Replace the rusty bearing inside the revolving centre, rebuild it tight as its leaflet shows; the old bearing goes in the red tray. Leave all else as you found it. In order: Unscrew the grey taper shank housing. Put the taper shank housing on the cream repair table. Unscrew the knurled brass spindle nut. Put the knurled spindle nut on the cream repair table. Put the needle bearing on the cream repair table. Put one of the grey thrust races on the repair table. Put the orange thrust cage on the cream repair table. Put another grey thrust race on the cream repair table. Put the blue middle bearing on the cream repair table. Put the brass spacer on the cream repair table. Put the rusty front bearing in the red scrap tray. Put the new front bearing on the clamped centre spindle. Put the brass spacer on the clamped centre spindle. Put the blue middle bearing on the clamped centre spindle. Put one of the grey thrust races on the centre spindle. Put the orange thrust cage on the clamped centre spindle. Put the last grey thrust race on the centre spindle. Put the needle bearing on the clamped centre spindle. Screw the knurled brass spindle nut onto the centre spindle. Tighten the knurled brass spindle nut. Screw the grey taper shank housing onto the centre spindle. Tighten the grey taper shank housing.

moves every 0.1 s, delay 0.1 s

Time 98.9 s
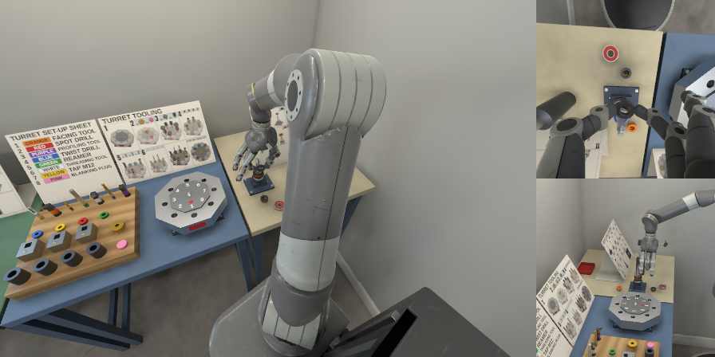C547 R494642397496600499409496458028t500473675i530598675m500524678r470594676e522531312 E463546

R504548485
R503549491500499500500
R502541495e507511521
R500531498e506510518
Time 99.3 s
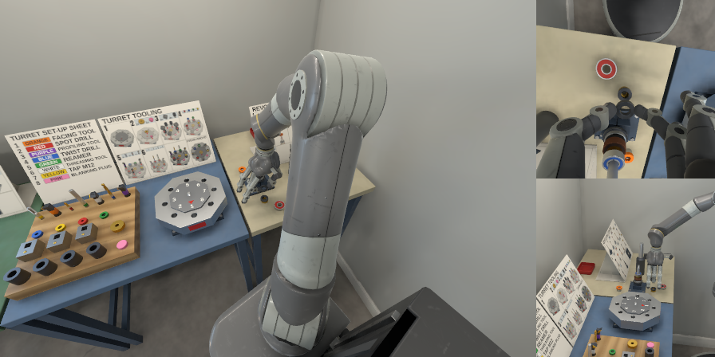C547 R497663389497600498412496453028t500473675i530598675m500524678r470594676e524533316 E463546

R500520499e503507513
R500512500e501504507
Re500502503
R500501500
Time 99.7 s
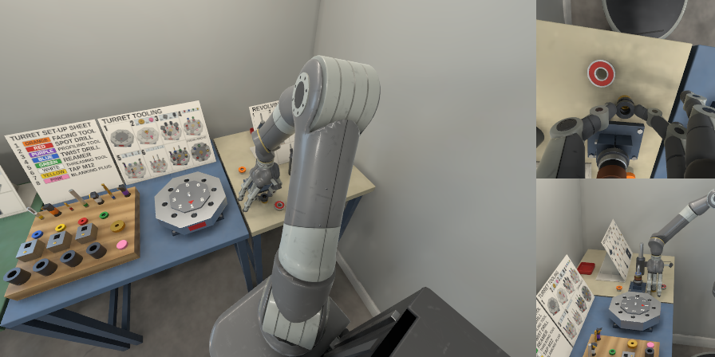C547 R497673388497600498412496453028t500473675i530598675m500524678r470594676e525536323 E463546

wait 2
R500499500t500504499m500493498
Rt500499500m500499500
R500498500t500498500m500501500
R500496500t500497500m500503500
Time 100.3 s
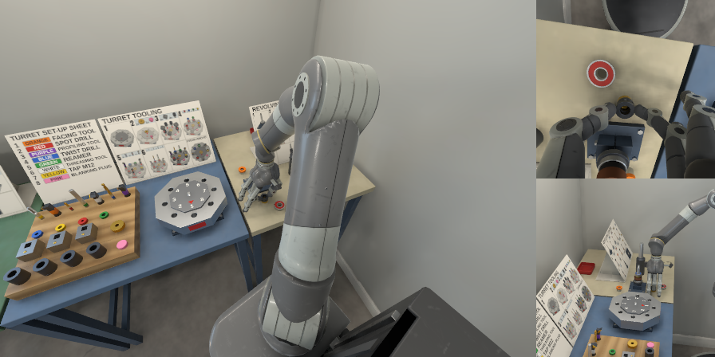C547 R497673388497600499412496453030t500471676i530598675m500525678r470594676e525536323 E463546

R500491500t500497500m500504500
R499484501t500495500i500508496m500507500r500509496
R497475511500502500500i500516490r500519490
R494467522500505499500i500516490
